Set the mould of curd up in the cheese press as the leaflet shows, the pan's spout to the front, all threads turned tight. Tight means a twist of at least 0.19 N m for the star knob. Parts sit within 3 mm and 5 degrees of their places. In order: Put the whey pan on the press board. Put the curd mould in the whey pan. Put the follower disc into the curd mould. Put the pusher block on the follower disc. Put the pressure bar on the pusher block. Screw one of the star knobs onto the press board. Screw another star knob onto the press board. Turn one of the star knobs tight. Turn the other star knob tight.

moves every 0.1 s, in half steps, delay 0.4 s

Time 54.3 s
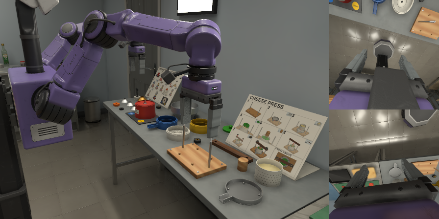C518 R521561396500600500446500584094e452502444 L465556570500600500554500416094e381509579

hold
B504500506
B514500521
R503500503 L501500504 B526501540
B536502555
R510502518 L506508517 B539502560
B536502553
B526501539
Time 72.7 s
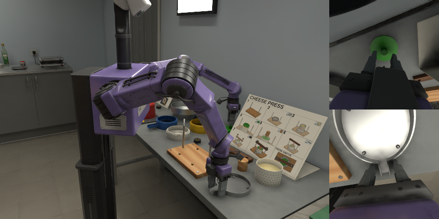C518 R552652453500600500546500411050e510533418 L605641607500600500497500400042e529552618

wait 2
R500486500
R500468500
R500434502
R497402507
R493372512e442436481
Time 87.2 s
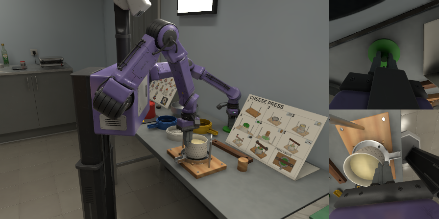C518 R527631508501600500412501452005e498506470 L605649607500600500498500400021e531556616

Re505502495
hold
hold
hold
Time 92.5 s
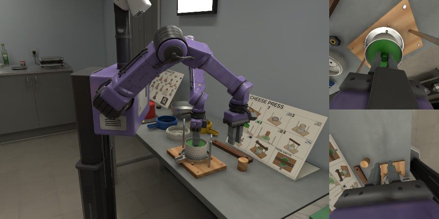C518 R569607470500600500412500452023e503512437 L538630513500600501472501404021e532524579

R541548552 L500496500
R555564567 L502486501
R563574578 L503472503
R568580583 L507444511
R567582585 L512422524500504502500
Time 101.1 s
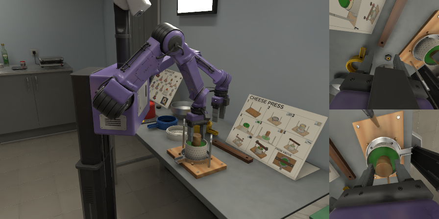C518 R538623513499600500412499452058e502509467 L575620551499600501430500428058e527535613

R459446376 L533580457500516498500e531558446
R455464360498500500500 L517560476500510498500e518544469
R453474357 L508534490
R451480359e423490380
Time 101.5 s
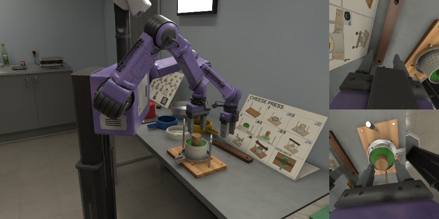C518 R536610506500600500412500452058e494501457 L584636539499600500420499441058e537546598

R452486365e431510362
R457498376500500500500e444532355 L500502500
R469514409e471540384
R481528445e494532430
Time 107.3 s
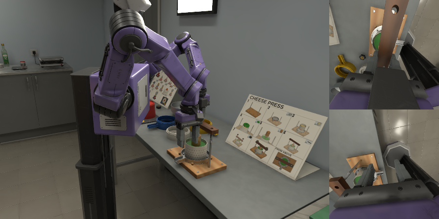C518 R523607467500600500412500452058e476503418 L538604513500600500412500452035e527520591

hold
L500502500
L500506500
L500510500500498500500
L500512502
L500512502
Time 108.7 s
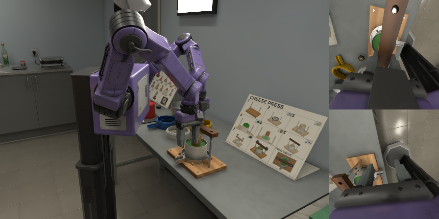C518 R523607467500600500412500452058e475503418 L538608513500600500413500452035e528521591

R500476500e489504486 L500524500
R500466500e484508477 L500540500
R498466500e486510475 L498546500e518522490
R498476500e490508484 L500542500e517522492
Re494504493 L500532500
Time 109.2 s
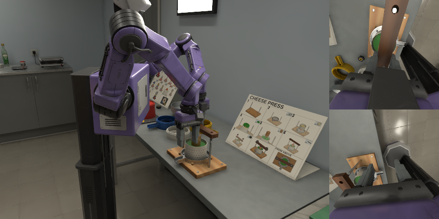C518 R523606467500600500412500452058e475503417 L538609513500600500413500452035e529521590

L500518500
R500498500 L498508500500500500517
hold
hold
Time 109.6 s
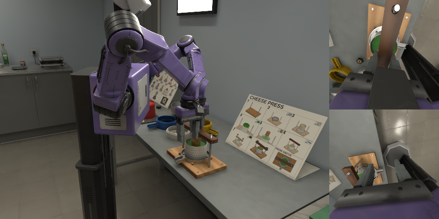C518 R523601467500600500412500452058e473504414 L538616513500600500413500452035e531525589

L500500500
hold
hold
L500496500
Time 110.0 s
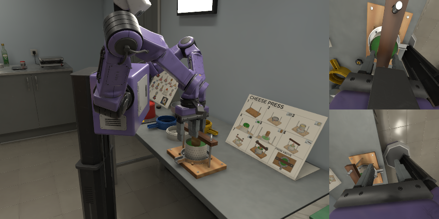C518 R523601467500600500412500452058e472504414 L538618513500600500413500452052e532525588

L500484500
L500468500
L500438500
L500416500e475468518
L500416500e475470518
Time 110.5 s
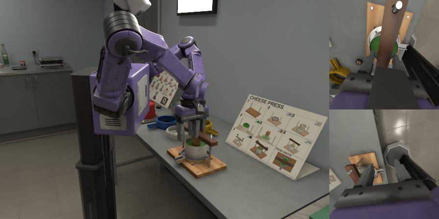C518 R523601467500600500412500452058e472504414 L538617513500600500413500452052e531525588

L498434500
L500462500
L500482500
hold
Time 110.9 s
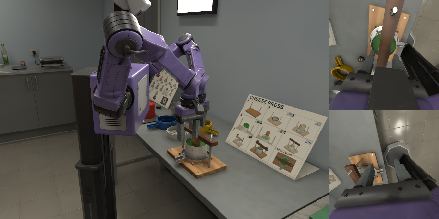C518 R523601467500600500412500452058e472504414 L538606513501600500412500452052e528520591

hold
hold
B500500503
B502500513
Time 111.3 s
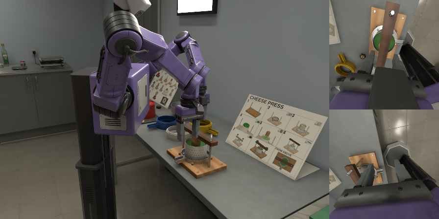C518 R523601467500600500412500452058e472504414 L538601513500600500413500452052e526518592

B504500529
R503500503 B506500545
L503502505 B507500558
L501500506 B509501567
B510501574
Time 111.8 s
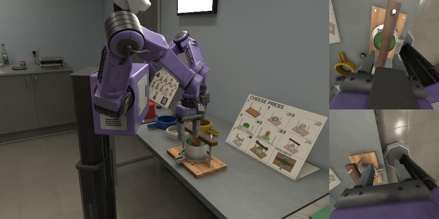C518 R525601469500600500414500449058e477504415 L538601516501600500414500449052e524518595

B511501577
B510501578
B510501575
B509501568
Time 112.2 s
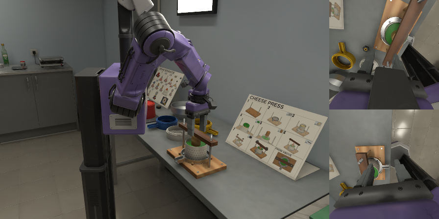C518 R536601485500600500424500434058e498504423 L541601534500600500425500434052e513518608

B508501558
B506500546
B504500532
L499500496 B502500516
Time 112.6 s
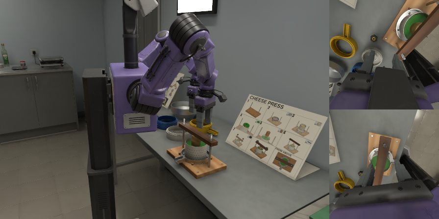C518 R545601505500600500440500420058e521504436 L539601554500600500440500420052e496518620

R499500496
R499500496
hold
hold
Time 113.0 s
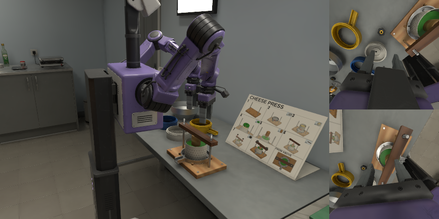C518 R548601515500600500448500414058e531504444 L537601563500600500449500414052e488518625

L500500500
hold
hold
L496502511500500500508
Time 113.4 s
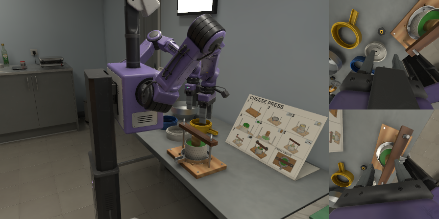C518 R548601514500600500448500415058e530504444 L537601562500600500449500414052e488518624

L492506527
L482512557
L474518584e447522562
L464524609e427532576
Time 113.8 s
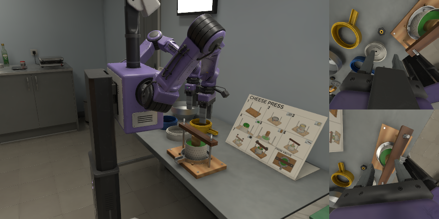C518 R548601514500600500448500415058e530504444 L537601562500600500448500414057e488518624

L459528622500498500500e414542581
L456530631e403548580
L457530633e396554573
L457530635e392558564
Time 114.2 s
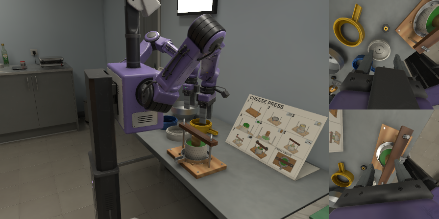C518 R548601514500600500448500415058e530504444 L534604574501600500449500414060e480521633

L457530635e390568556
L455530636e390574546
L455530636502498501500e388582538
L455532636
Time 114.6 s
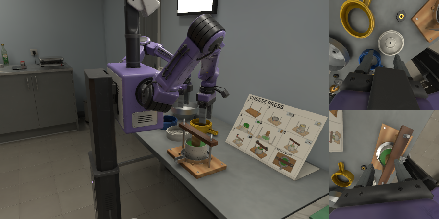C518 R548601514500600500448500415058e530504443 L527609595501600499449500414060e464530646

L457532635
L457530635
L458530637
L456530637502498501500
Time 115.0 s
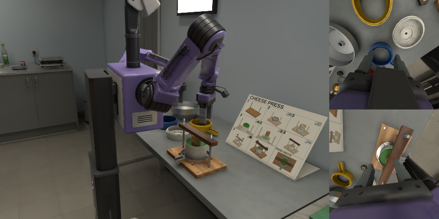C518 R548601514500600500448500415058e530504444 L520614617501600499450500414060e445543653

L456530637
L455532636
L458532637
L458532637
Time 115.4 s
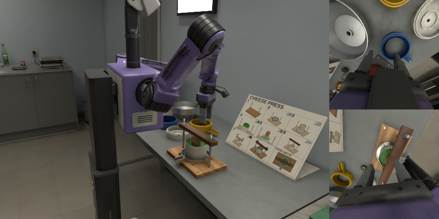C518 R548601514500600500448500415058e530504444 L514618639501600499450500413060e431556653

L458532637502498500500
L456534637
L456536637
L455536636502498501500
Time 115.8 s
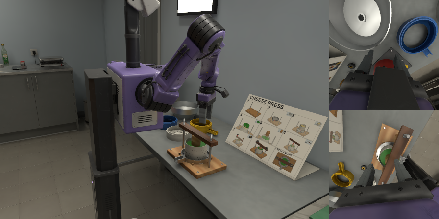C518 R548601514500600500448500415058e530504444 L507624660500600499450500413060e423565651

L457536635502498501500
L457536635
L459538635
L461544624502498500500
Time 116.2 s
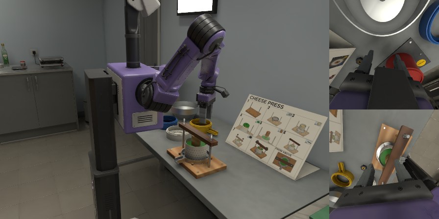C518 R548601514500600500448500415058e530504444 L500630682500600499451499413060e422567651

L468546608
L479544577
L492538545
L499524521
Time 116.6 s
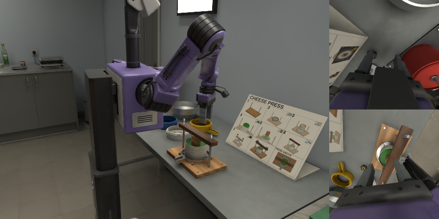C518 R548601514500600500448500415058e530504444 L493637702500600499452498412060e429560653

L502512508
hold
hold
hold
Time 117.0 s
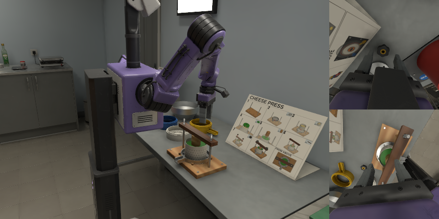C518 R548601514500600500448500415058e530504444 L490644712500600499452499412060e438557655

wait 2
R500504508500496500503 L500508500
R501508520500490500500e526510515 L501518498
R500520545500480500500e547520536 L501532498
R502530569500470500500e561524562 L503542497
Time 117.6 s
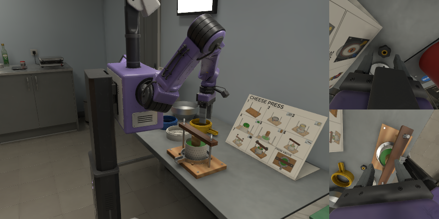C518 R548601514500600500448500415058e530504444 L490644712500600500452500412060e439557655

R501546592500458500500 L502540500
R500558607500450500500 L502532500502500500500
R497572613502444500500e557534631 L500520502
R496580614502442500500
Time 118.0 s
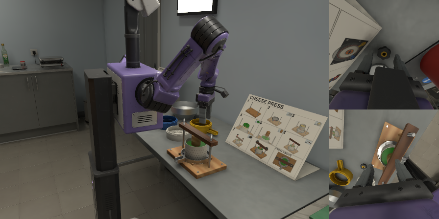C518 R548603518500600500454500411061e534505446 L490647712500600500452500412060e440557655

R497588610502442501500 L500502500
R499592603502442501500 L500498500500500500460
R501596600502442500500 L500498498500500500460
R500598597502444500500 L500500500500500500460
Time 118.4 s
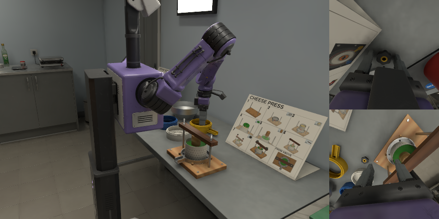C518 R548614537500600499484499401061e546511469 L491652712500600501452501412060e443558655

R499596582502450500500 L500500498500500500490
R499590566502460500500 L500500500500500500490
R499574541504474499500 L500500500500500500490
R501554522
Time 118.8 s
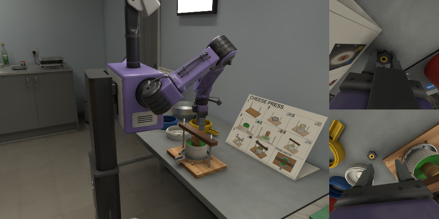C518 R548629553500600499516499401061e553523487 L491652712500600501452501412040e443558655

R502532508
hold
hold
hold
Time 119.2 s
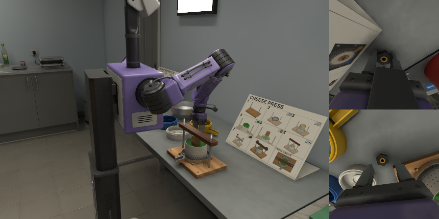C518 R548642562500600499533500406061e555534497 L491652712500600501453501412040e443558655

hold
hold
hold
R498508500
R499518502500498500500
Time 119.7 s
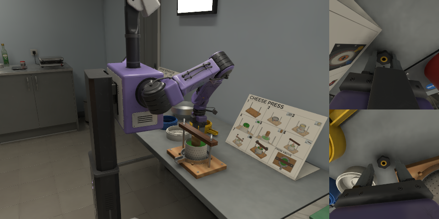C518 R548644562500600500533500406061e555535498 L491652712500600501452501412040e443558655

R499532502
R499540502e505530513
R500538500
R498532499
R500518500
hold
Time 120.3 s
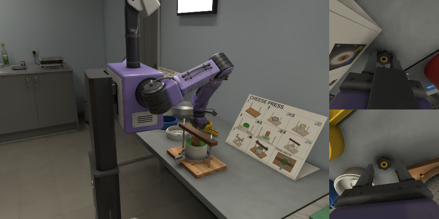C518 R548647563500600500534500406061e555537499 L491652712500600501452501412040e443558655

hold
R500500500500500500460
R500500498500500500460
R500500498500500500460
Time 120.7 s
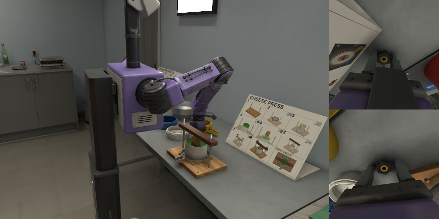C518 R547652563500600500534500406061e556541501 L491652712500600501452501412040e443558655

R500500498500500500490
R500500500500500500490
R500500500500500500490
hold
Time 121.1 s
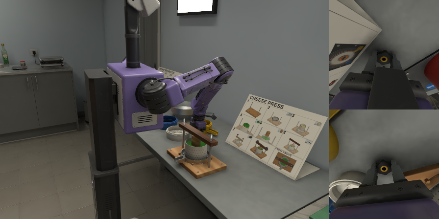C518 R547652563500600500534500406040e556541501 L491652712500600501452501412040e443558655

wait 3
R500486500 L500488498
R500468500 L500472498
R502434500 L500442500
R500404500 L500414498498500500500
R500376500e490434457 L500388498
R500360500498500500500e487430452 L501374498
R500354500e482432451 L500374500e464500494
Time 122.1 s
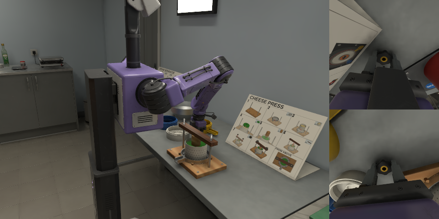C518 R548649563500600500534500406040e555538499 L491650712500600501452501412040e441557655

R498352500e479434454 L500384500
R498358500 L498410500
R498368500 L500436498
R500396500 L500464498
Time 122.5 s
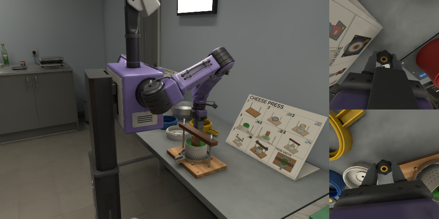C518 R548633563500600501534500406040e554530494 L491635712500600500452500412040e435556654

R500426500
R500458500
hold
R500494500
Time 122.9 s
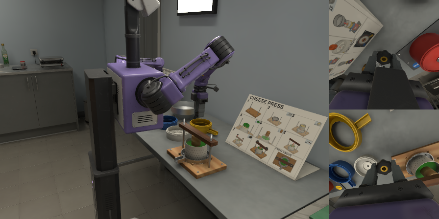C518 R547607563500600500534500406040e549518486 L491618712500600500452500412040e431556653

L500500500
hold
hold
B497500499
